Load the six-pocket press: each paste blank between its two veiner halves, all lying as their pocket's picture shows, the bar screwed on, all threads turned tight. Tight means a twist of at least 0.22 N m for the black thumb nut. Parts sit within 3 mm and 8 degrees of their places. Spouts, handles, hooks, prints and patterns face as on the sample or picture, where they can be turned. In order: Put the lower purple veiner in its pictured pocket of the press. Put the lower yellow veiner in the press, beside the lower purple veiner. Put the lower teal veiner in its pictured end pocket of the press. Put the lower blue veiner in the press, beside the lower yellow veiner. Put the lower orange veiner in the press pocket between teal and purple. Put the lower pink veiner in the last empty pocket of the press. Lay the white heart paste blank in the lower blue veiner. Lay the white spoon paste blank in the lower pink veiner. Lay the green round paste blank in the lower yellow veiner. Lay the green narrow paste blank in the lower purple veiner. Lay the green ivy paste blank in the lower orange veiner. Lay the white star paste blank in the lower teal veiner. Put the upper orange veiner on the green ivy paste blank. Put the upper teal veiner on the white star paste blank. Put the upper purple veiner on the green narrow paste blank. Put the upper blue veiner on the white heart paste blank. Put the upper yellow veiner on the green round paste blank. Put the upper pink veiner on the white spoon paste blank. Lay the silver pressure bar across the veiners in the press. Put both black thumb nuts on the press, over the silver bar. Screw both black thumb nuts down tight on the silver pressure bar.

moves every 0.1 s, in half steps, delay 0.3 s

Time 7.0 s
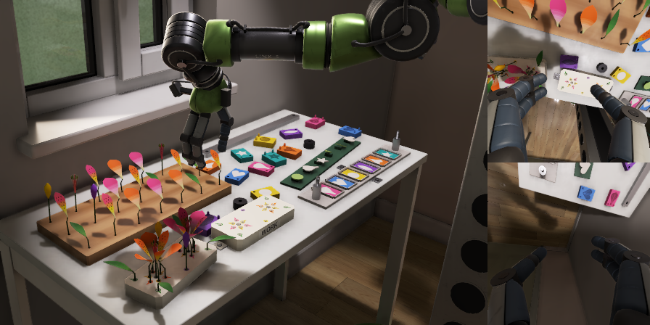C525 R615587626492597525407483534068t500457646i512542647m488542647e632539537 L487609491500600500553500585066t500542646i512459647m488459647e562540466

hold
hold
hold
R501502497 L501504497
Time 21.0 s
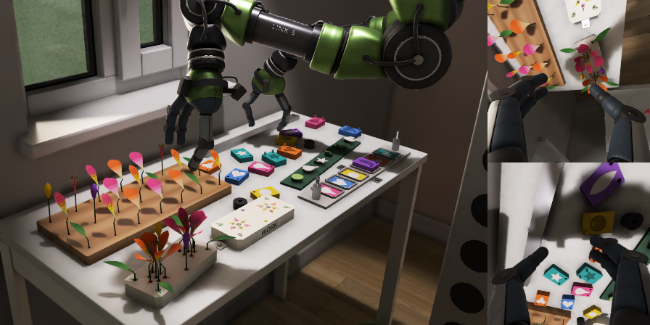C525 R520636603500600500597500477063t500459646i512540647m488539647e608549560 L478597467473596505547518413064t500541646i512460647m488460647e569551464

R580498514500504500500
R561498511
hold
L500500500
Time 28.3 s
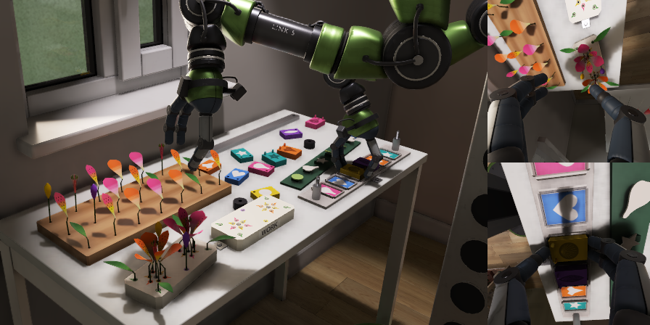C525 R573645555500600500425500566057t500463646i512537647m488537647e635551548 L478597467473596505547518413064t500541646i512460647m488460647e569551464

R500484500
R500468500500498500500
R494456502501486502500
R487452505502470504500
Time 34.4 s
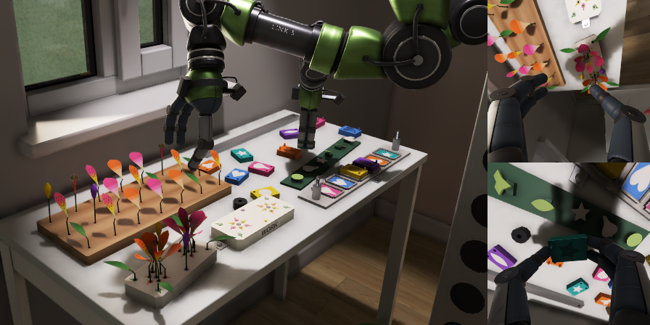C525 R547636579499600500480500402053t500465645i512534646m488534646e625552550 L478597467473596505547518413064t500541646i512460647m488460647e569551464

R621500520499630498500t500507499i500495500m500495500
R620498521500630500500t500506499
R621498520498630501500
R621498520500630504500
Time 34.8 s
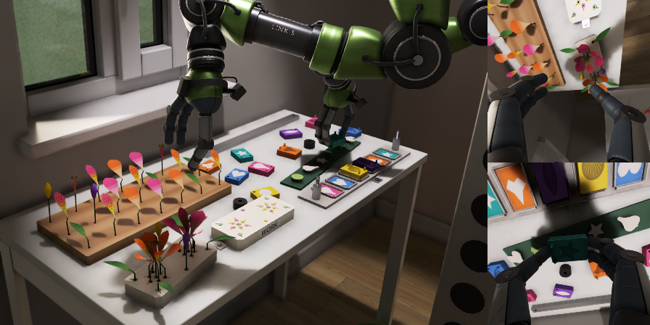C525 R566636582498600501420499439053t500465645i512534646m488534646e632551549 L478597468473596505547518413064t500541646i512460647m488460647e569551464

R614500519500624504500
R607500516502614504500t500505499i500495499m500495499
R585506512501592502500
R560514509499566498500i500496499m500496499
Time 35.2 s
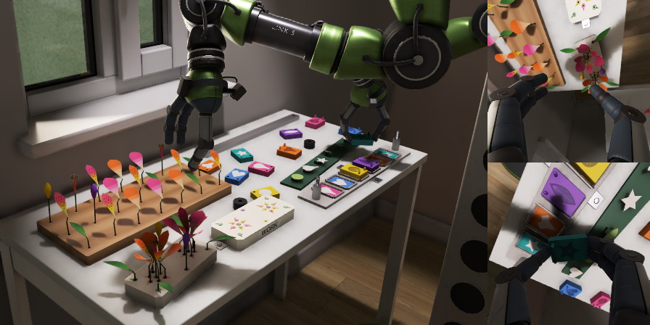C525 R585636586498600501400497507053t500465645i512535647m488535647e638551544 L478597468473596505547518413064t500541646i512460647m488460647e569551464

R537518506497540497500
R519514503497520497500t500507499i500495499m500495499
Rt500508499i500494499m500494499
hold
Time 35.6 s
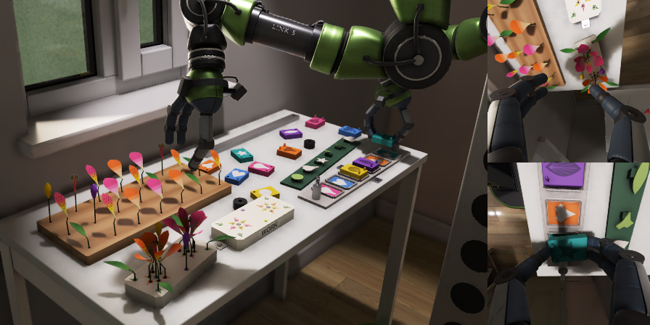C525 R600637588497600503419496559053t500464645i512534646m488534647e640550536 L478597467473596505547518413064t500541646i512460647m488460647e569551464

hold
hold
hold
hold
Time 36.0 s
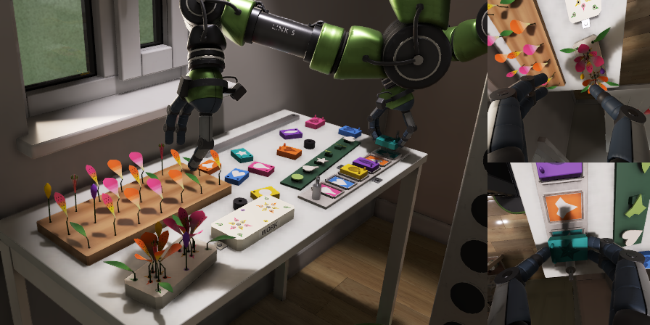C525 R602639589498600502425498566053t500465645i512534646m488534646e638550536 L478597468473596505547518413064t500541646i512460647m488460647e569551464

hold
R500500500t500506499
hold
R500500500
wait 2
R500512500499500498500
R500524500497502497500
R503532501
R502530499
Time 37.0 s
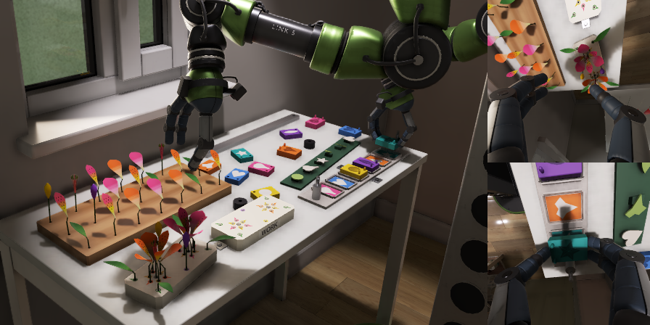C525 R602639589499600502424498565053t500465645i512534646m488534646e638550536 L478597468473596505547518413064t500541646i512460647m488460647e569551464

R502526499
R500520500
R502514499
hold
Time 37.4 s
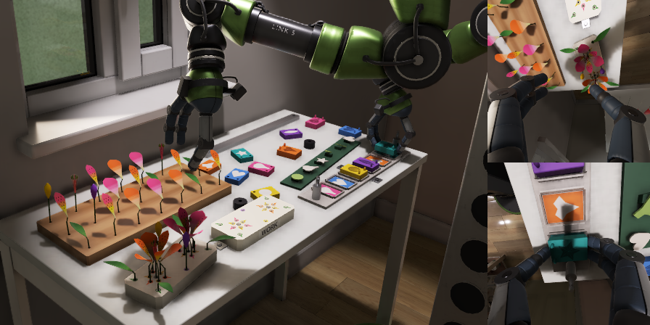C525 R602643589500600500425500566053t500465645i512534646m488534646e637550538 L478597468473596505547518413064t500541646i512460647m488460647e569551464

Rt500508499
hold
hold
Rt500504500i500497500m500497500
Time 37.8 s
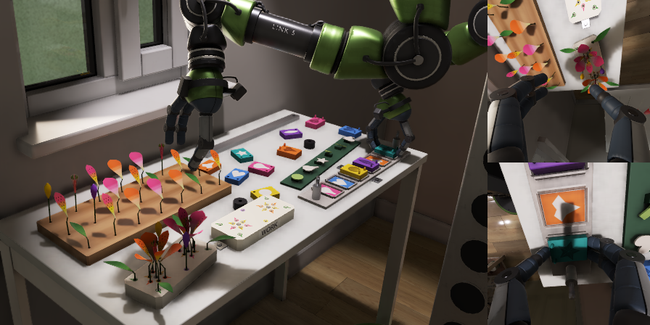C525 R602646589500600500425500566053t500465645i512534646m488534646e636551540 L478597467473596505547518413064t500541646i512460647m488460647e569551464

R500498500t500499500i500499500m500499500
Rt500498500i500502500m500502500
Rt500497500i500503500m500503500
Rt500497500i500504500m500504500
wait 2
Rt500499500i500502500m500502500
R502490499
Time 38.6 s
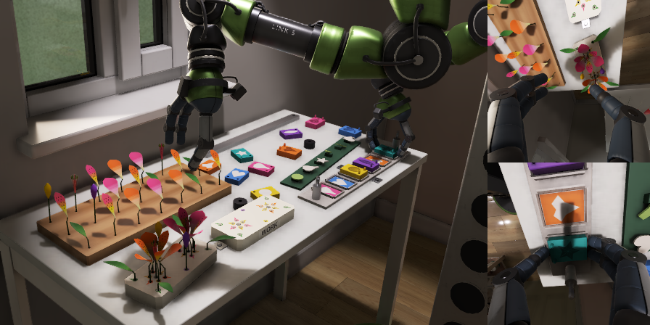C525 R602645589500600500425500566060t500461645i512537646m488537646e636551540 L478597468473596505547518413064t500541646i512460647m488460647e569551464

R502476499
R499454507503500503500
R493434520510500509500
R479434548515498511500
R461452582515498509500
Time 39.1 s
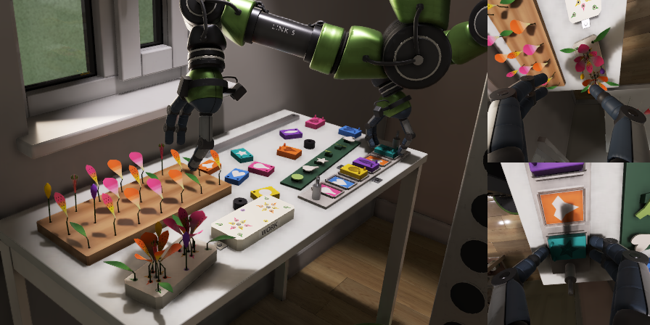C525 R602643589500600500425500566063t500460645i512539646m488539646e636551539 L478597468473596505547518413064t500541646i512460647m488460647e569551464

R446476614
R434492636
R432498642
R437498633497498499500
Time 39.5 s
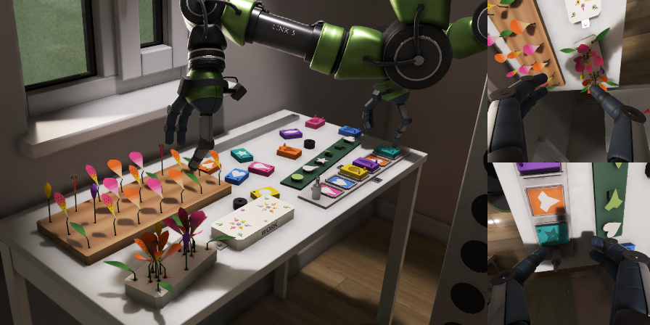C525 R598634597495600507425491565063t500460645i512539646m488539646e637550537 L478597467473596505547518413064t500541646i512460647m488460647e569551464

R448502609494498496500
R464512578488500492500
R478514546487500490500
R490510522
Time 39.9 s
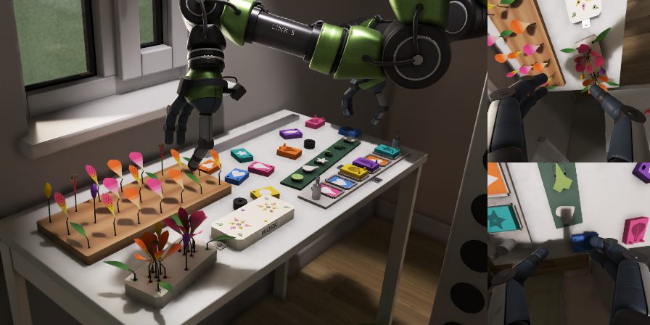C525 R587634619495600507424491565063t500460645i512539646m488539646e624551555 L478597468473596505547518413064t500541646i512460647m488460647e569551464

R497504508
hold
hold
hold
